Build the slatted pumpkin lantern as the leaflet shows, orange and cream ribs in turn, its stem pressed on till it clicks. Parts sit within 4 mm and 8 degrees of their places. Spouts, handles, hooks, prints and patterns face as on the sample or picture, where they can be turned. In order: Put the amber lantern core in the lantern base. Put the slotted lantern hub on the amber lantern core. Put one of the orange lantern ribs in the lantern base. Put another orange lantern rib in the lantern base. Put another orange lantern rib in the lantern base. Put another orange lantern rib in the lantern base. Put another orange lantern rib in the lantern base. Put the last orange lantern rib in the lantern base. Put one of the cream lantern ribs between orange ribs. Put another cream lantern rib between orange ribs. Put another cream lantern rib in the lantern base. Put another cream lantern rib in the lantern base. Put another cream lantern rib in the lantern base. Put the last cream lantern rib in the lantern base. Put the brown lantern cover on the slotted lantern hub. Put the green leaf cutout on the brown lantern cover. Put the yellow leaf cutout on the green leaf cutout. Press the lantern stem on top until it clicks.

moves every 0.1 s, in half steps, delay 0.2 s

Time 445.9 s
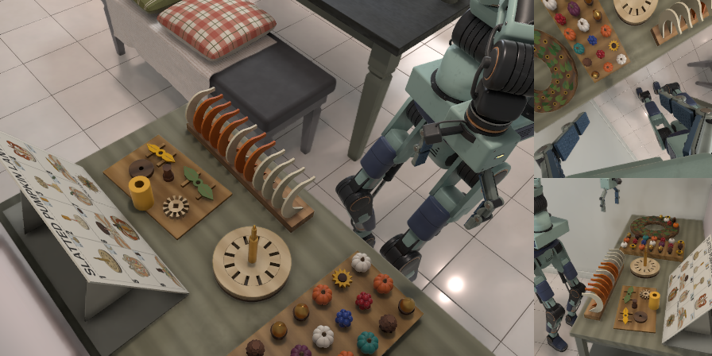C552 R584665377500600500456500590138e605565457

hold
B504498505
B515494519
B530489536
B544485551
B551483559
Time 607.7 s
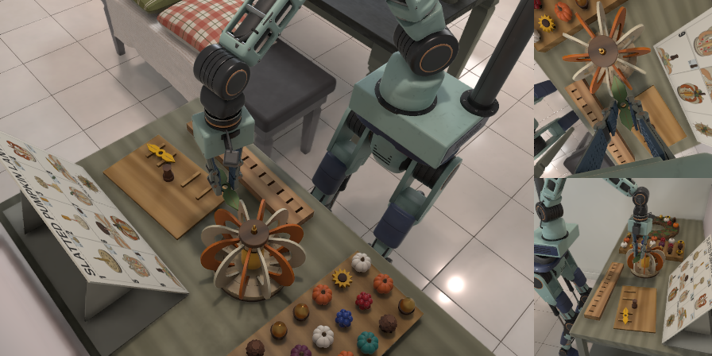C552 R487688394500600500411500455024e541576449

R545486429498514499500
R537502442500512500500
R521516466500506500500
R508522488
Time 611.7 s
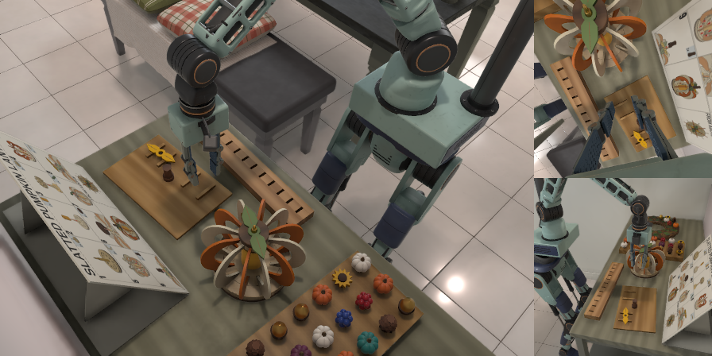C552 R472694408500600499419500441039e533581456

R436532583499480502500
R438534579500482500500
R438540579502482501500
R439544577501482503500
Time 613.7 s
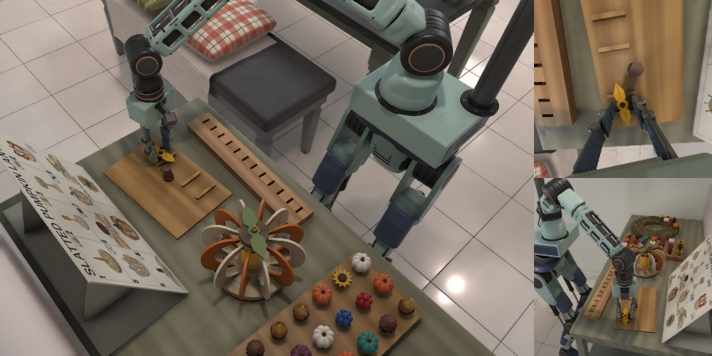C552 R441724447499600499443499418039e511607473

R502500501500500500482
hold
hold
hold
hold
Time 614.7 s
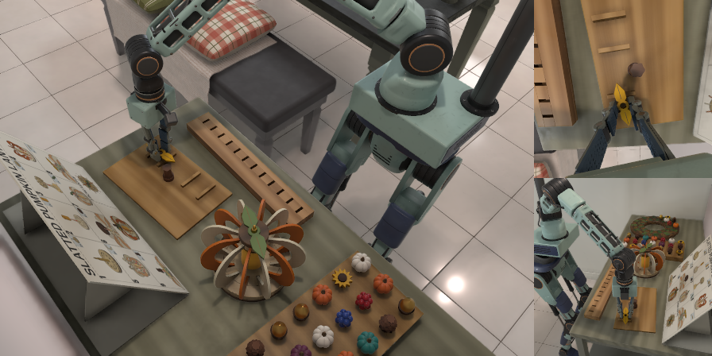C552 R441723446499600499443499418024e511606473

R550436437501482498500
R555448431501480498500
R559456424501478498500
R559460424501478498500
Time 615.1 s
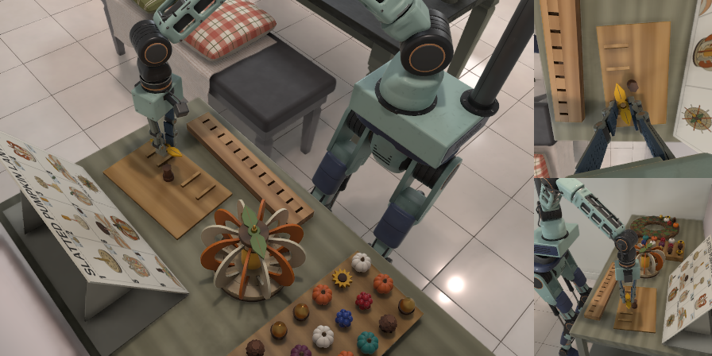C552 R449709437499600499451498413024e518595471

R559464422499478497500
R561468423499478497500
R562468421501478498500
R561468423500478500500
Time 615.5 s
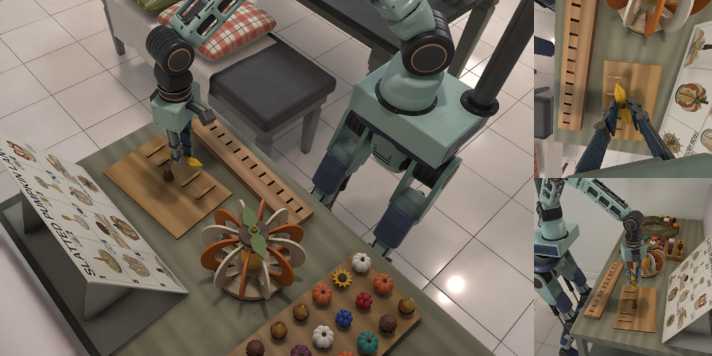C552 R462700421500600499466499406024e525587465

R561468423500476500500
R561468423501478498500
R563466419501478498500
R562468421499478497500e513494477
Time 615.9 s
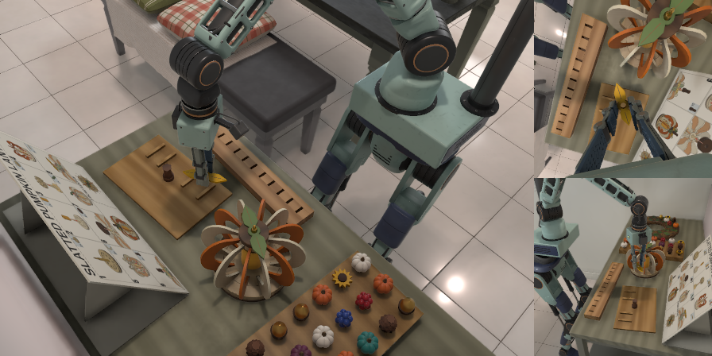C552 R476693404500600500483500401024e532582458

R561472423498476499500
R559474422500476500500
R558482426501478498500
R551492436501482498500
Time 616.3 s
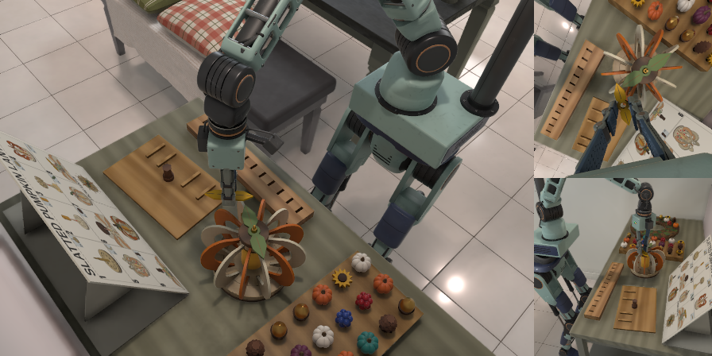C552 R490686387500600500500500400024e535580452

R533504458500488500500
R515514478
R503514493498498499500
R500510500
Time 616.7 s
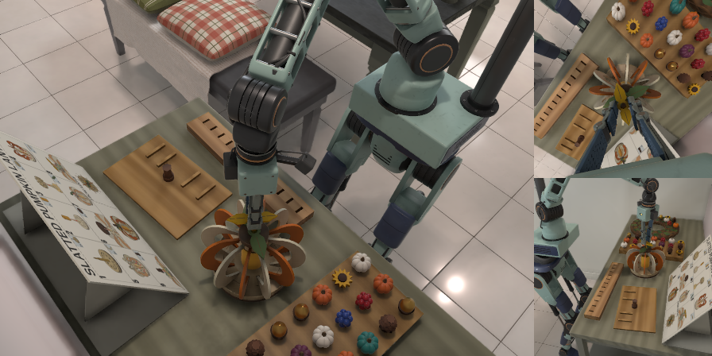C552 R501684374500600501514501401024e537581445

hold
hold
hold
R499508502
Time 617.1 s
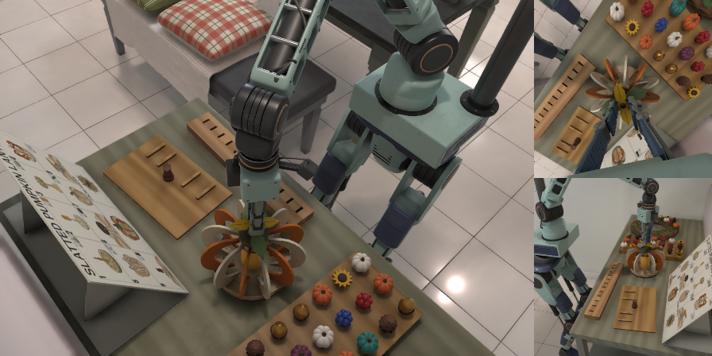C552 R501686373501600500515500401024e536581445

R501516503
R502522501
R500520500
R500516500
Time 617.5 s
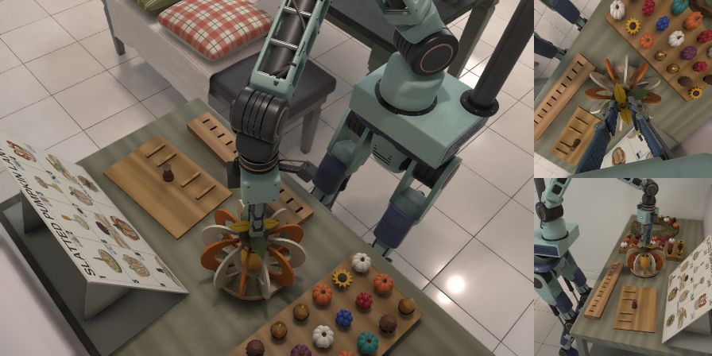C552 R501688373501600500515500401024e535582445

R500510500
R500506500
hold
hold
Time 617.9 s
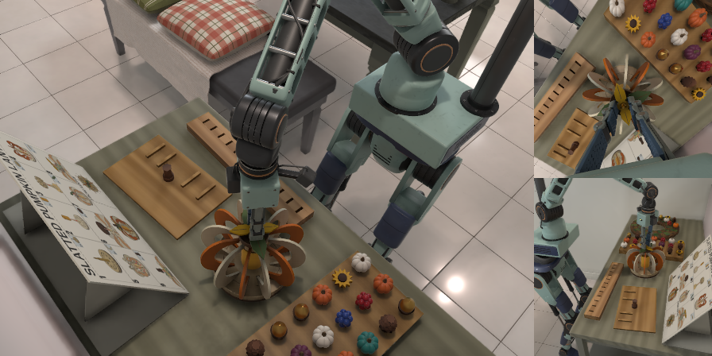C552 R501691373501600500515500401024e534583444

R500502500500500500514
hold
hold
hold
hold
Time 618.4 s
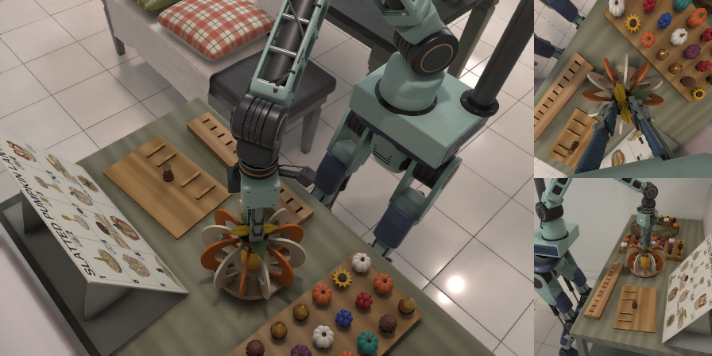C552 R501691373500600500515500401032e535583444

hold
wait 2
R500482500
R498464504
R483458516500504500500
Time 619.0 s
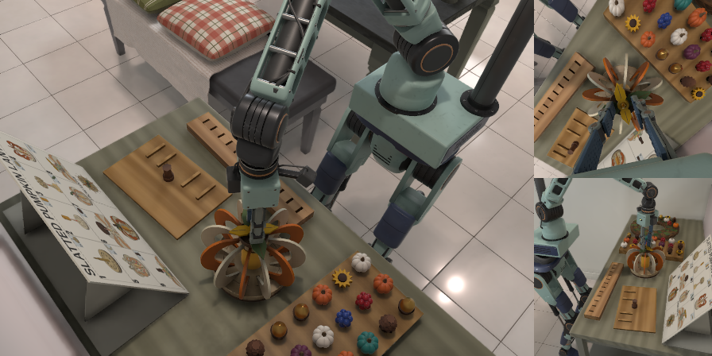C552 R501691373501600500515500401038e535583444

R468468535500510500500
R447488555500514500500
R438504570500516500500
R431516575500518500500
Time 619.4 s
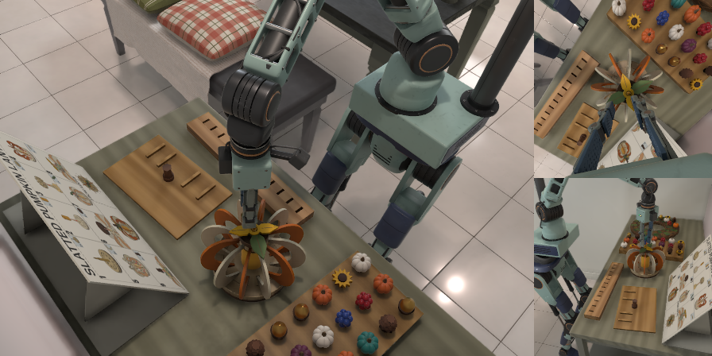C552 R496683378500600500510500400038e537580447

R433522575500518500500
R434526573500518500500
R434528573500518500500
R432528572502518501500
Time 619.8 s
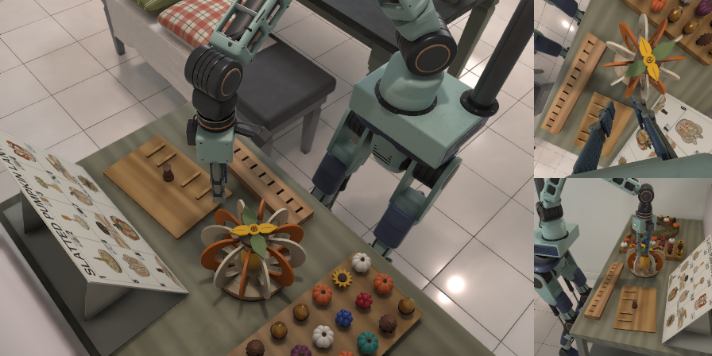C552 R481687394501600500496500400038e534581454

R432530574501518503500
R434532573499518502500
R436534574500518500500
R436536569502516501500
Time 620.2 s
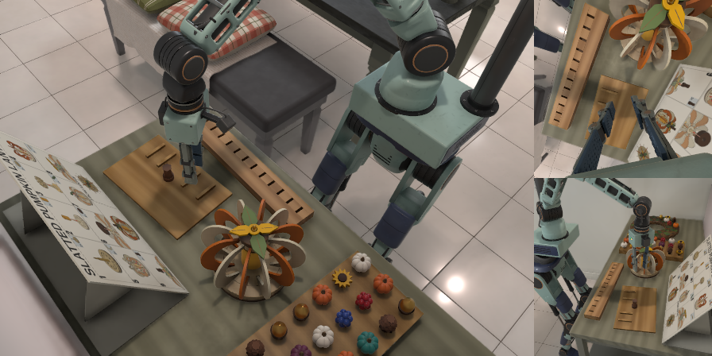C552 R466694410500600500483500402038e528585460

R438544566501516503500
R450548554499514502500
R461550544500512500500
R477542525
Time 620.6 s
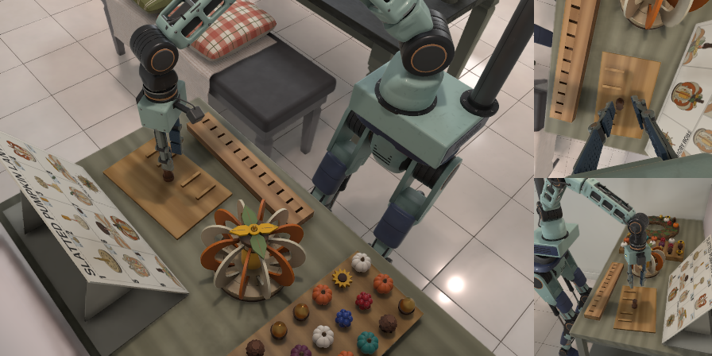C552 R453702425500600500470500404038e521592465

R491530509501502503500
R499516502
R500510500
hold
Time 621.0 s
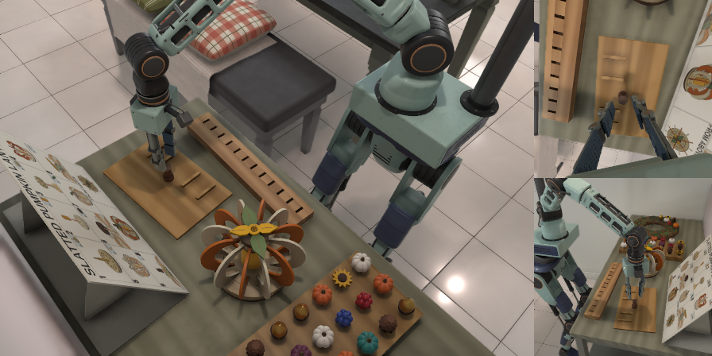C552 R448710429500600500466500406038e516598467

hold
hold
R501514498
R500530500
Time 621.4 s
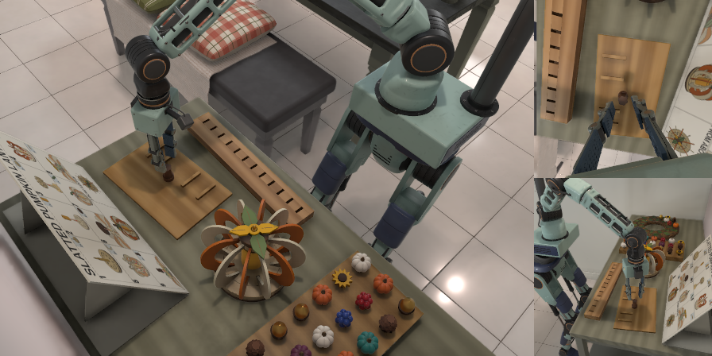C552 R448711429500600500467500406038e516599466

R500538500
R500538500
R500530500
R499518502
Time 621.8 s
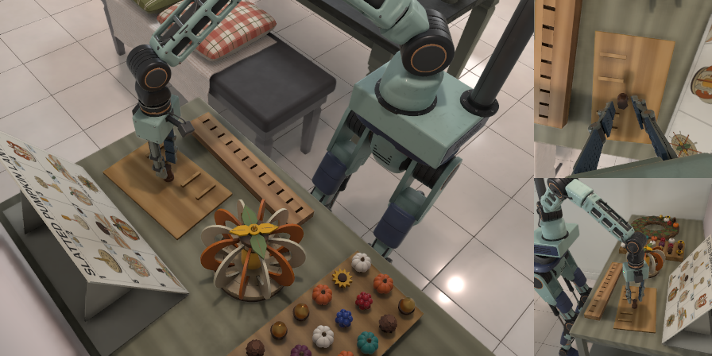C552 R448718429500600500467500406038e514601466

R500508500
hold
R500500500
R500500500500500500462
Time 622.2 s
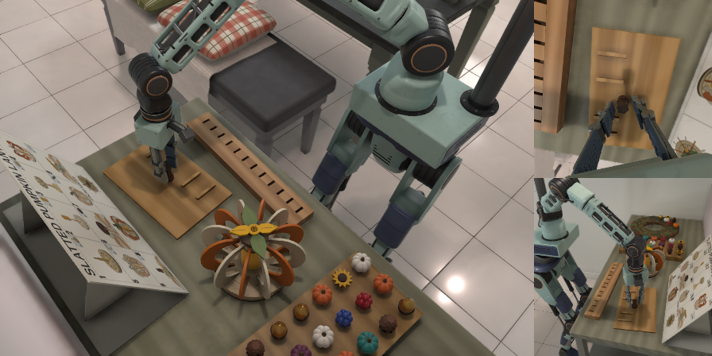C552 R448721429500600500467500406038e513603466

hold
R500500500
hold
hold
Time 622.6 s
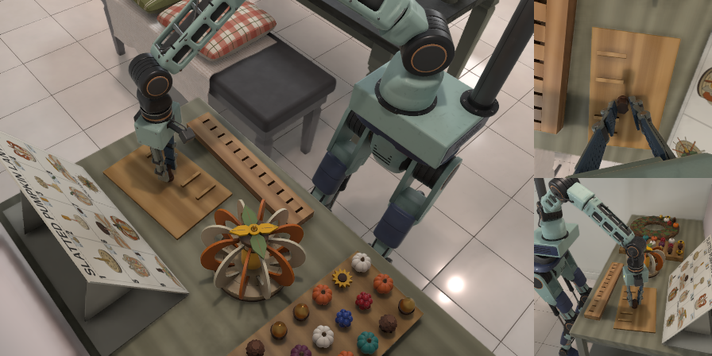C552 R448721429500600500467500406022e513603466

hold
hold
hold
R504476497e507488508
R509450491
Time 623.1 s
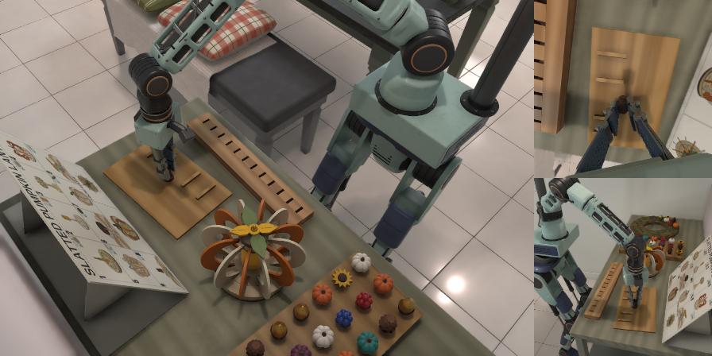C552 R448721429500600500467500406018e513604466

R526430473500502500500
R543424452
R556428438501504498500
R561438432
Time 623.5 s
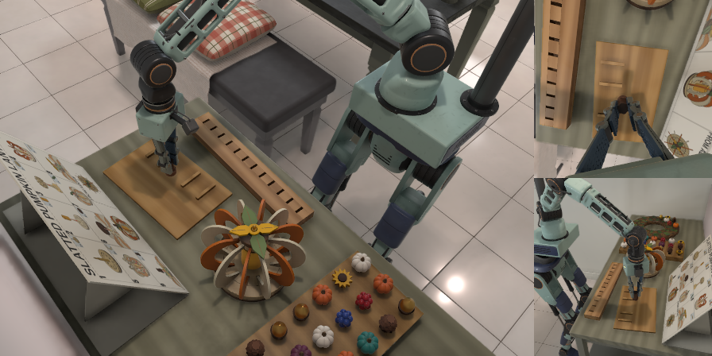C552 R452710425499600500466499406018e516598466

R566448427500504500500
R567452425500504500500
R569454425501504498500
R568456424499504497500
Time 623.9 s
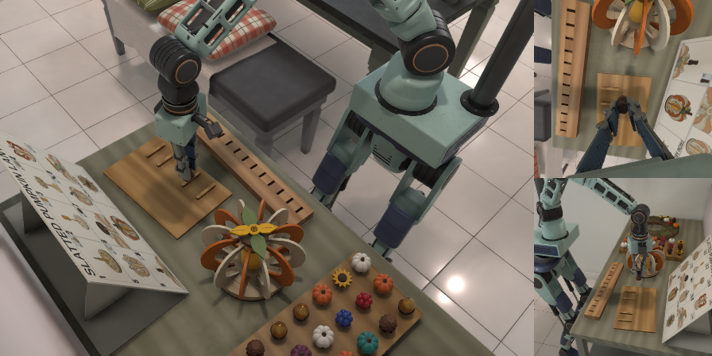C552 R466697410499600500463499407018e526587460

R570456423499506497500
R569456425
R570458423500504500500
R568462424500504500500
